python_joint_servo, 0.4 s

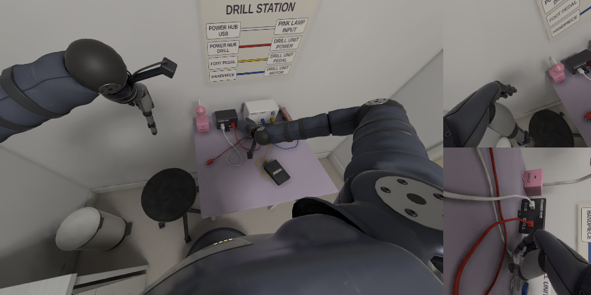R joints 71 61 -112 104 -3 -50 49, 562 -362 18, 40 -59 -71, 83 56 0, 9, tips 15 30 125, 15 66 126, 6 43 74, -10 40 66, -21 39 59. L joints 93 29 -77 115 61 -98 81, 503 49 305, 0 0 -100, -100 0 0, 96, tips 15 12 123, 21 -106 124, 4 -106 125, -13 -107 122, -28 -104 102. Torso joints 733. Camera 118 -27 614, 54 -21 -82, -36 -93 0
right.servo_j([1.236, 1.059, -1.957, 1.819, -0.055, -0.868, 0.856])
right.gripper.move(0.009)
right.move_thumb(0.015, 0.030, 0.125)
right.move_index(0.015, 0.066, 0.126)
right.move_middle(0.006, 0.043, 0.074)
right.move_ring(-0.010, 0.040, 0.066)
right.move_little(-0.021, 0.039, 0.059)
left.servo_j([1.624, 0.499, -1.342, 2.014, 1.071, -1.716, 1.418])
left.gripper.move(0.096)
left.move_thumb(0.015, 0.012, 0.123)
left.move_index(0.021, -0.106, 0.124)
left.move_middle(0.004, -0.106, 0.125)
left.move_ring(-0.013, -0.107, 0.122)
left.move_little(-0.028, -0.104, 0.102)
torso.move(0.733)

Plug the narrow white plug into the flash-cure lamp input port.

right.servo_j([1.225, 1.056, -1.955, 1.806, -0.069, -0.854, 0.862])
right.gripper.move(0.000)
right.move_thumb(0.015, 0.039, 0.125)
right.move_index(0.016, 0.056, 0.126)
right.move_middle(0.006, 0.043, 0.075)
right.move_ring(-0.010, 0.040, 0.065)
